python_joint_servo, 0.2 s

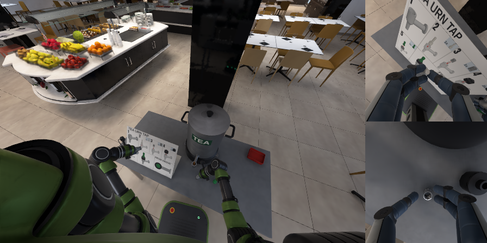R joints -14 -6 85 38 -87 66, 382 -76 26, 9 3 -100, 50 -86 2, 29, tips 0 -24 145, 12 23 147, -12 22 147. L joints 52 -17 131 57 -103 80, 368 380 279, 43 8 -90, 49 -85 16, 0, tips 0 10 145, 12 -9 147, -12 -4 145. Torso joints 771. Base. Camera 106 17 991, 61 14 -78, 22 -98 0
right.servo_j([-0.240, -0.107, 1.475, 0.671, -1.518, 1.160])
right.gripper.move(0.029)
right.move_thumb(0.000, -0.024, 0.145)
right.move_index(0.012, 0.023, 0.147)
right.move_middle(-0.012, 0.022, 0.147)
left.servo_j([0.913, -0.292, 2.285, 0.987, -1.806, 1.404])
left.gripper.move(0.000)
left.move_thumb(0.000, 0.010, 0.145)
left.move_index(0.012, -0.009, 0.147)
left.move_middle(-0.012, -0.004, 0.145)
torso.move(0.771)
base.move(0.000, 0.000, 0.000)

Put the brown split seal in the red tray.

right.servo_j([-0.240, -0.118, 1.531, 0.670, -1.552, 1.187])
right.move_thumb(0.000, -0.023, 0.146)
right.move_middle(-0.012, 0.023, 0.147)
left.move_thumb(0.000, 0.006, 0.143)
left.move_index(0.012, -0.001, 0.144)
left.move_middle(-0.012, -0.003, 0.145)
